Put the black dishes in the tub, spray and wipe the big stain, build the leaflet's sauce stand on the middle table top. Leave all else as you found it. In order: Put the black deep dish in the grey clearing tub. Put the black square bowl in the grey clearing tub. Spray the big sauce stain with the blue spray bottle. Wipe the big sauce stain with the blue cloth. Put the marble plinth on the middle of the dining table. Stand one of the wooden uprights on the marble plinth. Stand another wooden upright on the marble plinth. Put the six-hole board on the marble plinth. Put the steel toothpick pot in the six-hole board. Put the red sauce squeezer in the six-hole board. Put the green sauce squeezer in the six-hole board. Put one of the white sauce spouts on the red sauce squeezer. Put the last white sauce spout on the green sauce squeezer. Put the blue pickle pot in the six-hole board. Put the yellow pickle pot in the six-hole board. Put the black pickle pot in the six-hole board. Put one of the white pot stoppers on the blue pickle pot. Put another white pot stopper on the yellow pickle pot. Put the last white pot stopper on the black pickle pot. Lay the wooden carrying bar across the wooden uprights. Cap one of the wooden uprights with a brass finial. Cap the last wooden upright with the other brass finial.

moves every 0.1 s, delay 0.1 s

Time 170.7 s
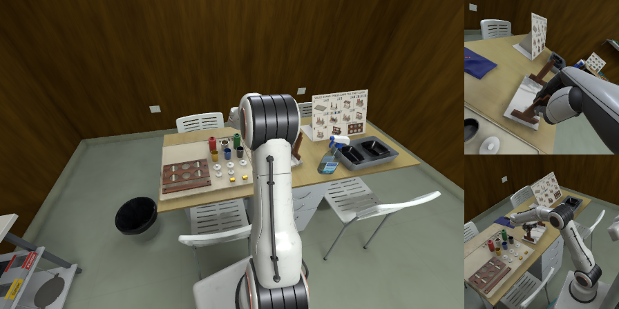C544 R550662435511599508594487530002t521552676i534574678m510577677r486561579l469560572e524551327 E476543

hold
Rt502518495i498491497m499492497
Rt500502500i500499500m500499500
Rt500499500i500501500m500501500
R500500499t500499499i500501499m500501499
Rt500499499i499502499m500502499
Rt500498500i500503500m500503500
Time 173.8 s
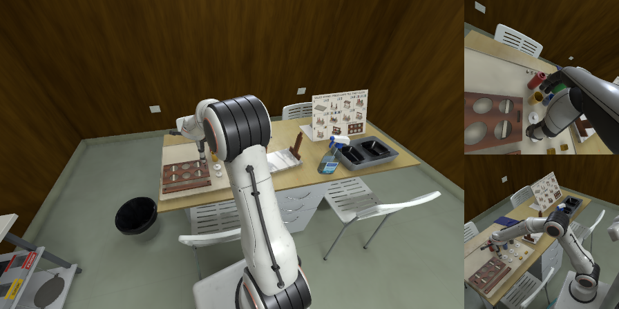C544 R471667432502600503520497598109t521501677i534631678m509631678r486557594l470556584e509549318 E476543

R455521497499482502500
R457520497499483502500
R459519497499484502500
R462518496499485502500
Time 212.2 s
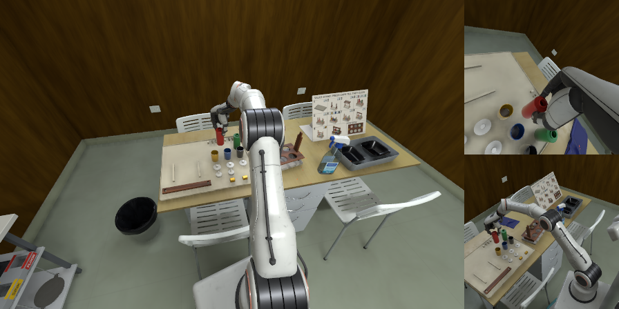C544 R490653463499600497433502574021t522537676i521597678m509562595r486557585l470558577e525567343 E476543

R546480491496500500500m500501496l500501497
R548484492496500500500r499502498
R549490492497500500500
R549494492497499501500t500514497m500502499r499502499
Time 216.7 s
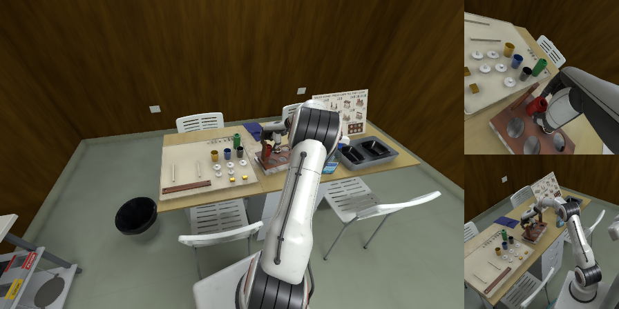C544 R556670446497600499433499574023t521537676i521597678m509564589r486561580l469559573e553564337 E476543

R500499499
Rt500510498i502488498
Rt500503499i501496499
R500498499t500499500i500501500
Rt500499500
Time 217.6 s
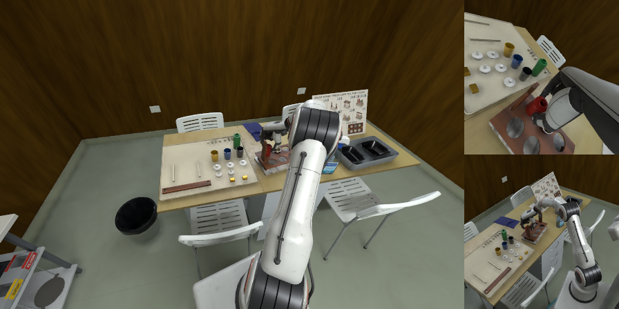C544 R557670446497600499433499574028t521534676i521600678m509564589r486561580l469559573e553564337 E476543

R498475500t500488500i500511500r500498505l500499505
R489470507500501499500m499500509r500495506l502496505
R477473515m499499508r500497506l501497505
R465482521499502499500t501499500m500499507r500498505l500500504
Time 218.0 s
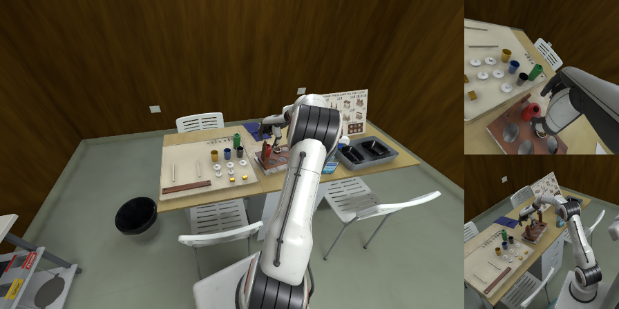C544 R553660449497600499433499575045t521521676i521612678m509563599r486557587l470556579e551562336 E476543

R460489526500503498500m500499505l500501504
R458495528500503498500r500500503
R459499528501503499500r500500503
R459504528501503500500l501499501
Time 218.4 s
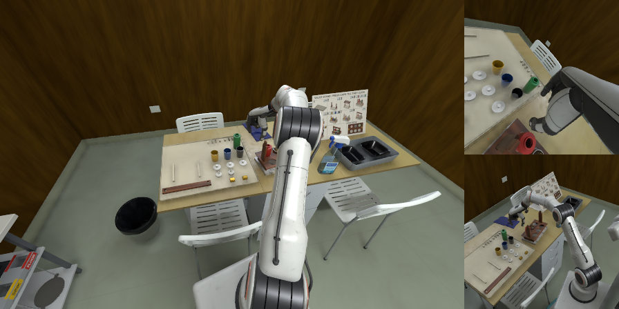C544 R536656460499600497436502577045t521521676i521612678m509562605r486556592l469556583e544565340 E476543

R459507527502503500500r500501502l501499501
R461510525502504499500
R465512522502504500500
R473511517503503500500
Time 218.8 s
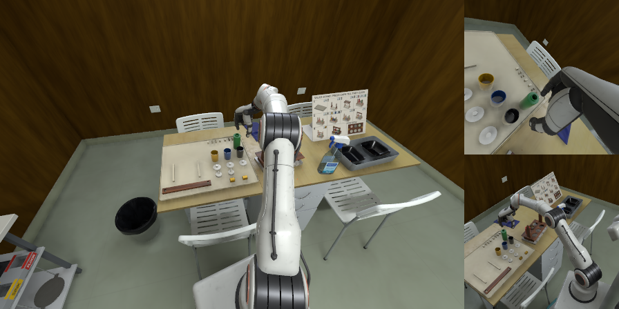C544 R519660471500600497441502580045t522521676i521612678m509562605r486557594l470555584e537573348 E476543

R483509511503502500500
R492503505
R498500501
hold
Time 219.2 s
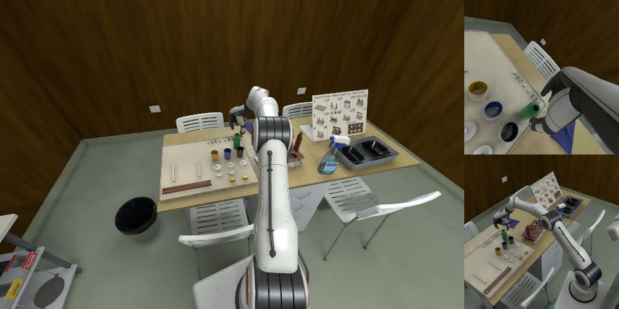C544 R513663476500600499442501582045t522521676i521612678m509562605r486557594l470555584e533578351 E476543

hold
hold
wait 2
R501499499
hold
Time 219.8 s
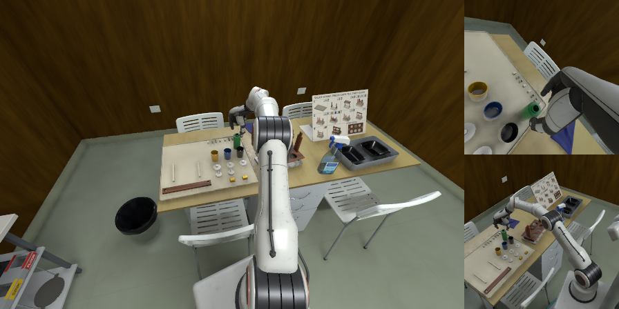C544 R512663476500600500442500582045t522521676i521612678m509562605r486557594l470555584e533577351 E476543

R501499499
hold
hold
hold
R500511498t500506500i501495500
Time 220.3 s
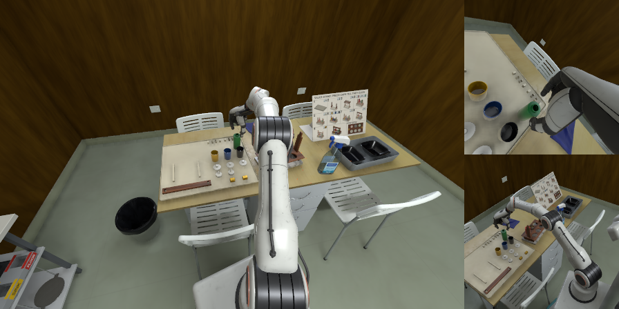C544 R513663476500600500442500582045t522521676i521612678m509562605r486557594l470555584e533577351 E476543

R501522497
R501525497i500495500
R501517498t500504500i500495500
R500508498t500504500i500495500
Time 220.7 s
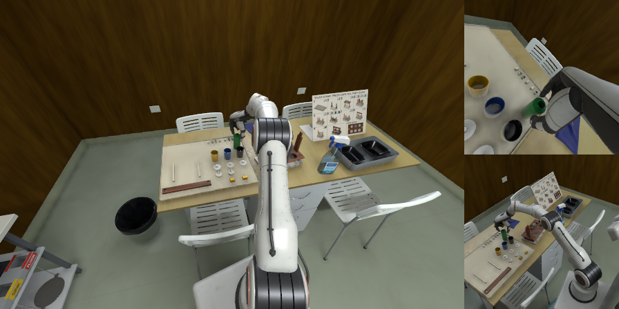C544 R513672475500600500442500582037t522526676i522607678m509562605r486557594l470555584e533579352 E476543

Rt500504500i500495500
Rt500504500i500495500
R500499499t500504500i500495500
Rt500504500i500495500
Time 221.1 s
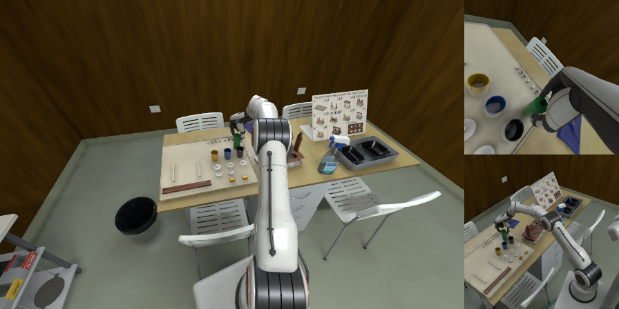C544 R513673475500600500442500582029t522531677i522601678m509562605r486557594l470555584e533580352 E476543

Rt500504500i500494500
Rt500504500i499494500
Rt500502499i500496499r500500499
Rt501508498i501492497m500500497r500500496l500500497
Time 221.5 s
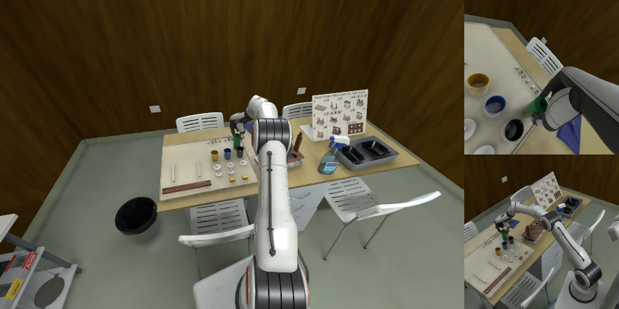C544 R513673475500600500442500582025t521534677i521598679m509562605r486557594l470555584e533580352 E476543

R500497499t501514497i502487496m500499495l501500496
R503486498t501515497i501487497r500500496
R509475497m500500495r500500496l501501496
R524474494501500499500i501487497m500500495r500500496
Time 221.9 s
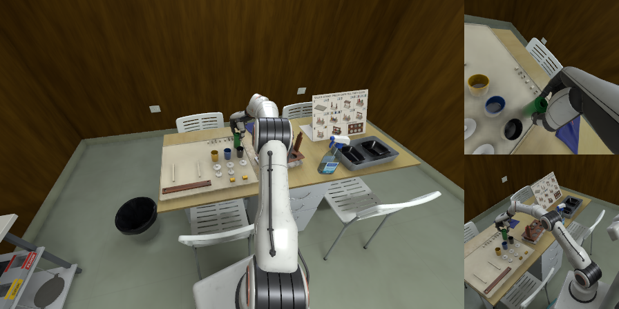C544 R514670475500600500442500582023t521535676i522596678m509561601r486557590l470556581e533579351 E476543

R538481489501500498500r500500496l501501497
R545483487501500498500m500500496r500501496l500501497
R545482486501500498500m500500496r499501496l500501497
R545481485501500498500
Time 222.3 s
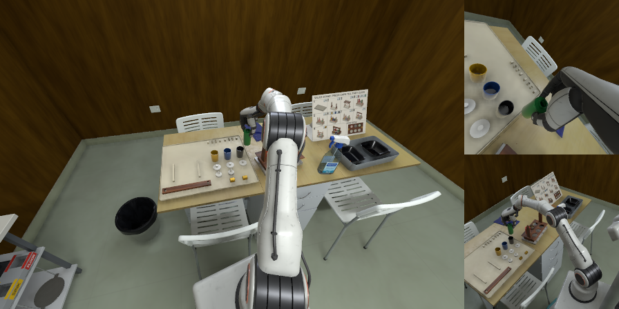C544 R531661471503600502443499582023t521535676i521596678m509561595r487557585l470557576e539572347 E476543

R544481485501500498500m500501496r499501497l500501497
R545480485501500497500
R544482484501500497500
R545484484501500496500m500502498r500502498l500501499
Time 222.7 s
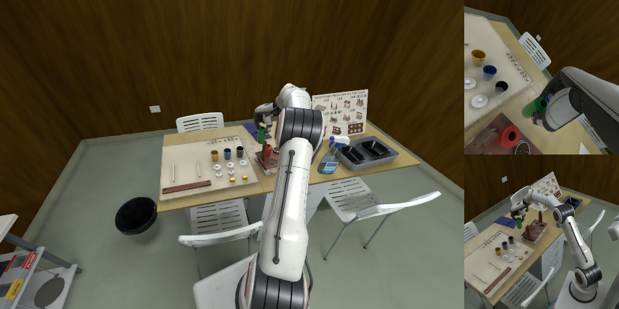C544 R551653465506600505443499582023t521535676i521596678m509562590r486558581l469558573e546566341 E476543

R546486484501500496500
R547490485502500497500
R546496487502500497500r500502499
R541506489501500497500
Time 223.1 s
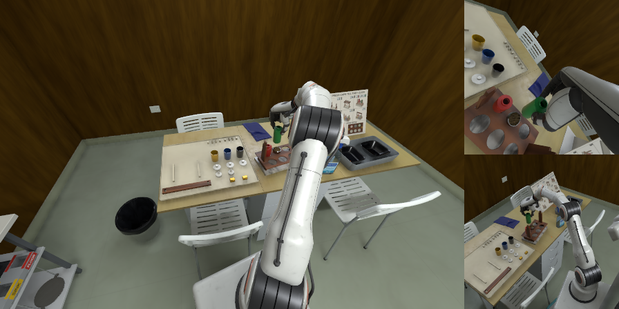C544 R572648459511599509443499582024t521535676i521596678m509564589r486560580l469559572e552562335 E476543

R534515491501500497500
R520519495
R506517498
R499511499
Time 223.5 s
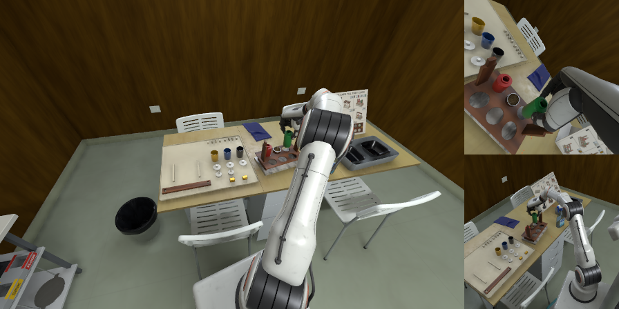C544 R584655457513599510443499582024t521535676i521596678m509564589r486561579l469559572e558564335 E476543

hold
hold
hold
hold
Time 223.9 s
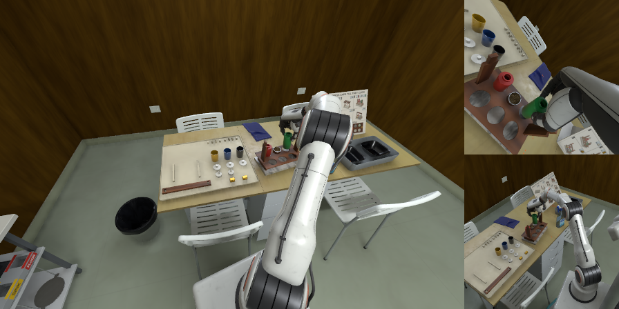C544 R584657457514599510443500582024t521535676i521596678m509564589r486561579l469559572e558565336 E476543

hold
hold
R499498498
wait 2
R499498499
Rt500514497
hold
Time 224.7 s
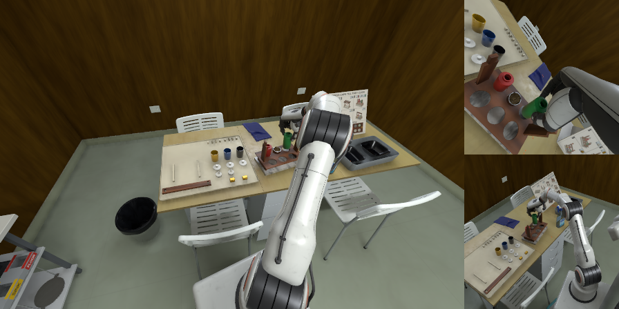C544 R584657457514599510443500582024t521535676i521596678m509564589r486561579l469559572e558565336 E476543

R499501499
R499504499499500499500
R499506498
R498504498
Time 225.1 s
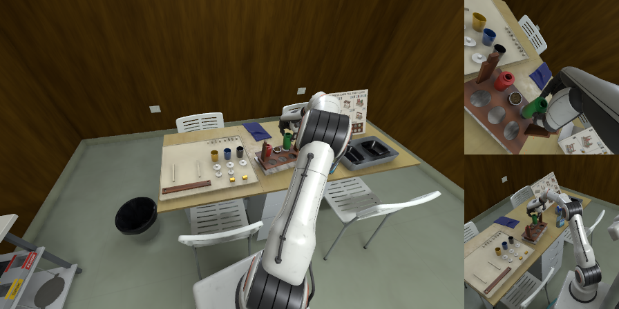C544 R584659457514599509443501582024t520535676i521596678m509564589r486561579l469559572e558565336 E476543

R498502497
R498501497500500501500
R501502500498500504500
R506504504495500507500
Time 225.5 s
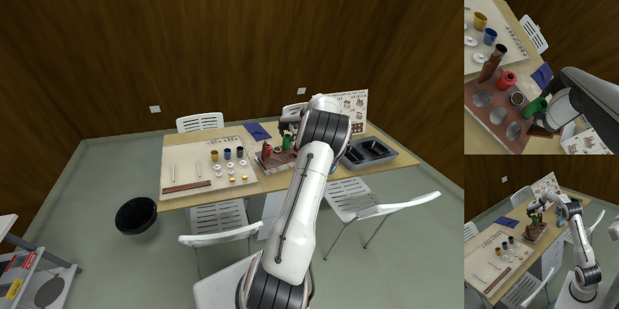C544 R583660456513599508443501582024t520535676i521596678m509564589r486561579l469559572e558565336 E476543

R509507505494500508500
R509510505494500508500
R507511503496500506500
R503514501
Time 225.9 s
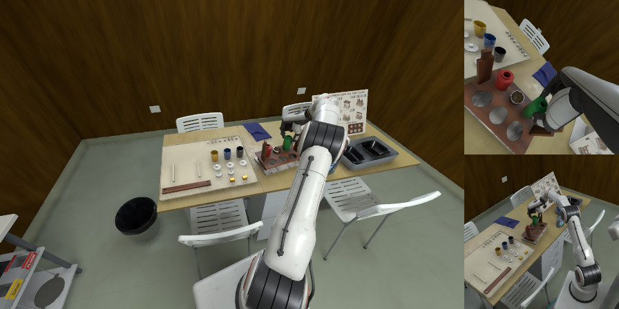C544 R586665458502600499442502582024t520535676i521596678m509564589r486561579l469559572e563577343 E476543

R499512499
R499510499
R499505499
hold
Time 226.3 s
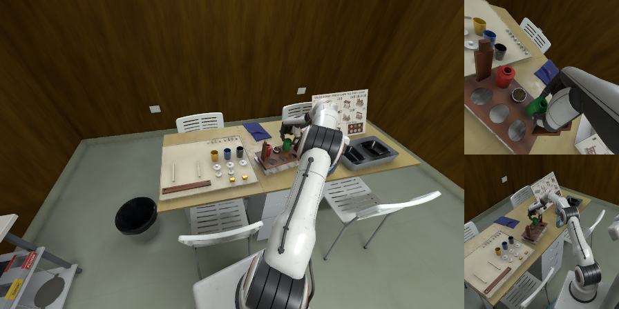C544 R587670458501600498442502582024t520535676i521596678m509564589r486561579l469559572e565582345 E476543

hold
R500499499
hold
Rt501507499i501493499
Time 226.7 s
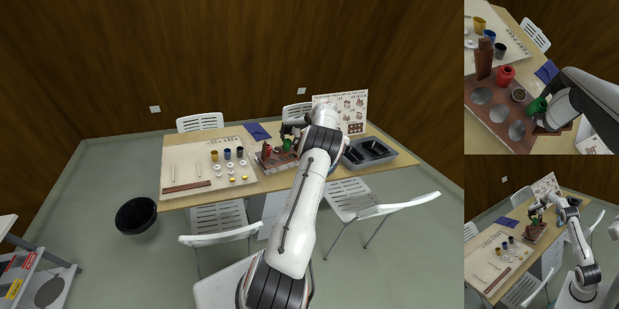C544 R587670459501600499442501582024t520535676i521596678m509564589r486561579l469559572e565582345 E476543

Rt499500500i500499500
R499498499t500499500i500501500
Rt500499500i500502500
Rt500499500i500502500
Rt500498500i500502500
R500491498t501494500i500506500m500498506r500498505l501498504
R499478498m500497510l500498504
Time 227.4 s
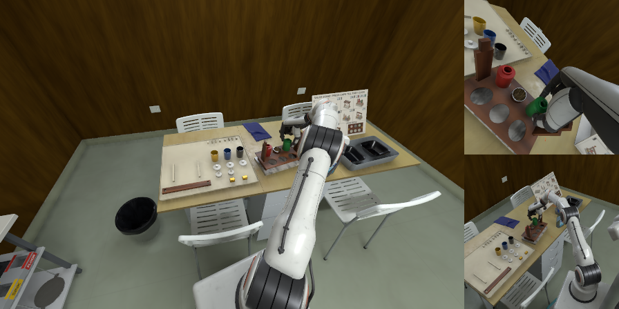C544 R586670459501600499442501582028t520532676i521599678m509564589r486561579l469559572e565582345 E476543

R490471499m500498512r500497510l501497508
R473474500499498500500i500502500m500500509l500499505
R458481499498497500500m500501506r500500505l500500504
R451487499499497499500r500500503l501500502
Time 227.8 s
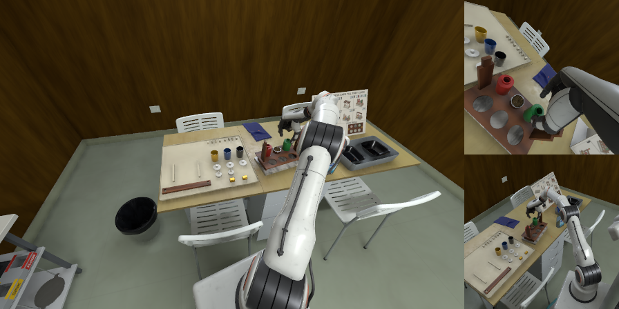C544 R581660459501600499441501581035t521527676i521605678m509561601r486558589l469556580e562577343 E476543

R449493497499496499500m500500502r500500503l501500502
R448496495499496499500l501500502
R448498493499496499500m500500501r500499502l500500502
R448499491499496500500
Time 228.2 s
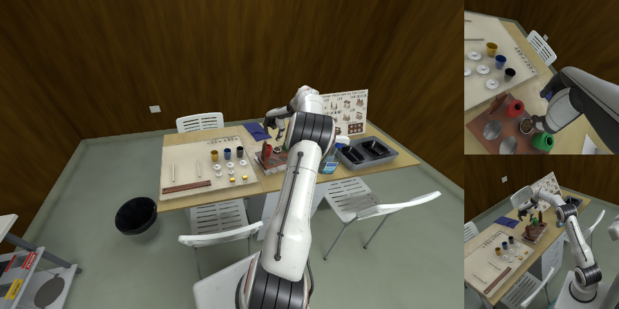C544 R559657458503600497437504578036t521527676i521606678m509562605r486558592l470556582e552568341 E476543

R448502489499497500500l500499501
R450506487500497500500l501499501
R450508483500496500500
R452510480500497501500
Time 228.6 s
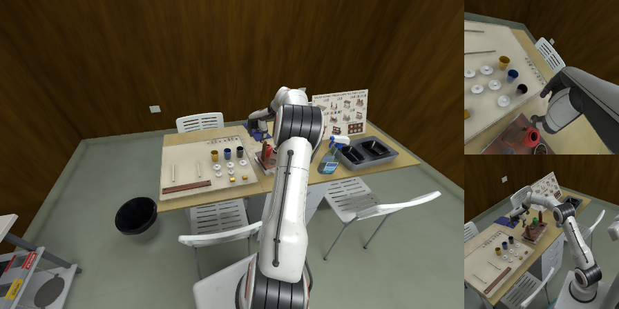C544 R537659453504600496433505574036t521527676i521606678m509562605r486557594l470556584e542562338 E476543

R454512478500497501500
R456514476501497501500
R457516473501497501500
R460516470501497501500
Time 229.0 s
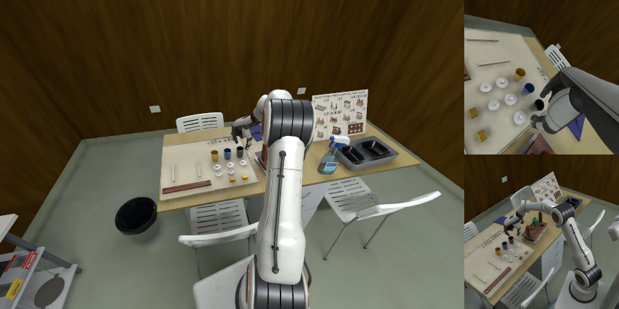C544 R516664444504600497430505571036t521527676i521606678m509562605r486557594l470555584e535556333 E476543

R463517468501496502500
R464517467501496502500
R466518467501497502500
R468517466501497502500
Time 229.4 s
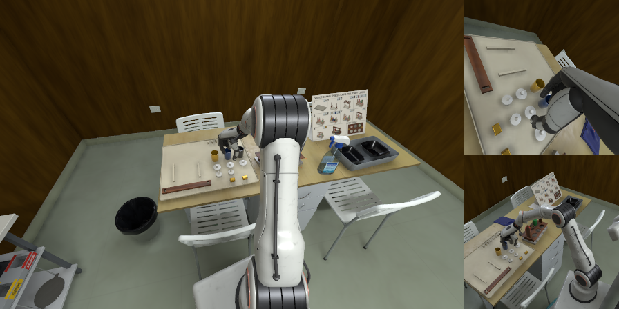C544 R499672431502600499426503567036t521527676i521606678m509562605r486557594l470555584e529551327 E476543

R475514471
R482510478500498502500
R490505487
R497501494
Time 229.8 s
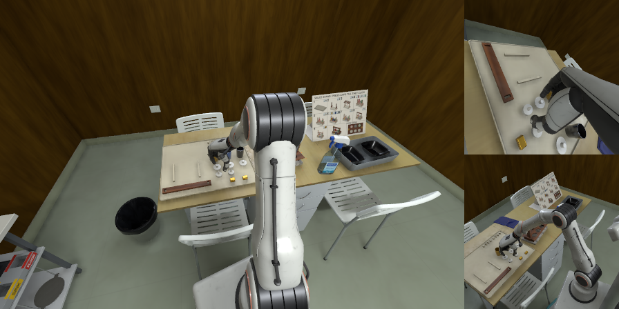C544 R488679419500600500424500565036t521527676i521606678m509562605r486557594l470555584e525548323 E476543

R500500498
hold
hold
hold
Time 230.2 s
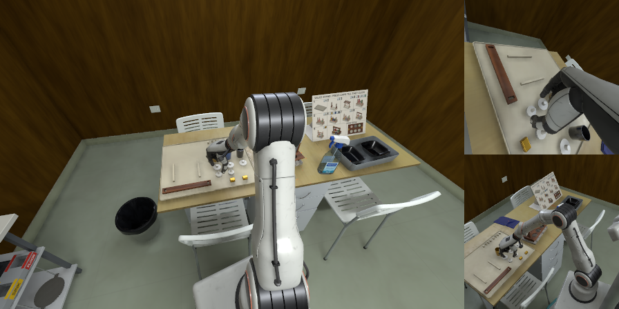C544 R486680417500600500423500564036t521527676i521606678m509562605r486557594l470555585e525548323 E476543

hold
hold
R501499500
hold
R501499499
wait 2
R500502499t500503500i500497500
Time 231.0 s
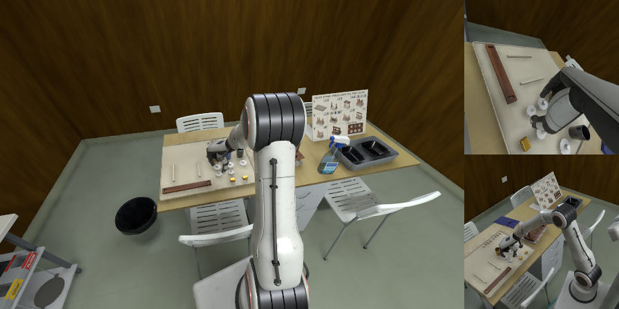C544 R487680417500600500423500564036t521527676i521606678m509562605r486557594l470555585e525548323 E476543

R501505499t500505500i500495500
R501507498
R501507498t500504500i500495500
R501508498t500503500i500495500
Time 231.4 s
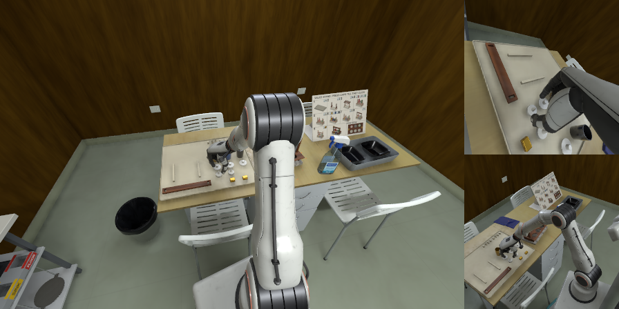C544 R487682417500600500423500564030t521531676i521602678m509562605r486557594l470555585e525549324 E476543

R501508499t500503500i500495500
R501507499t500503500i500495500
R501506499t501503500i500495500
R501505498t501503500i500495500
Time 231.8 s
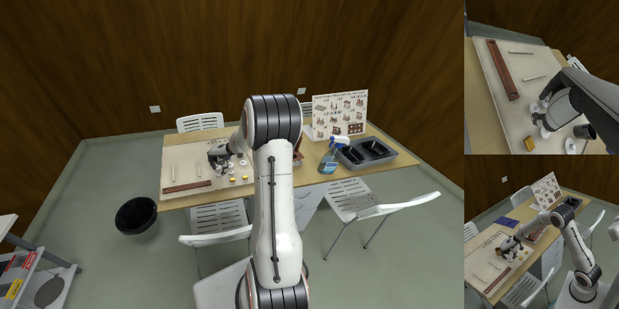C544 R487686417500600499423500564024t521534676i522597678m509562605r486557594l470555585e525550326 E476543

R501505498t500504500i500495500
R501504499i500495500
R500503499t500504500i500495500
Rt500504500i500494500
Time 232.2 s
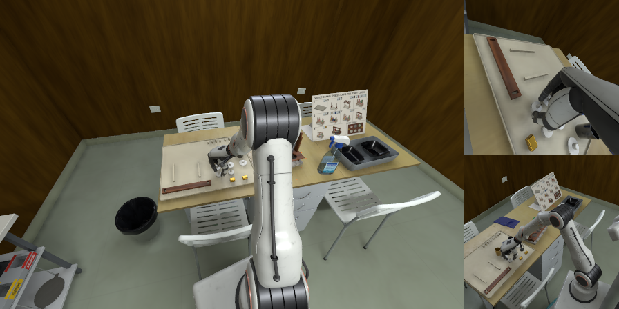C544 R487688417500600499423500564017t521538676i522591678m509562605r486557594l470555585e525551327 E476543

Rt500504500i500494500
Rt500504500i501494500
Rt500504500i501494500
Rt500504500i501494500
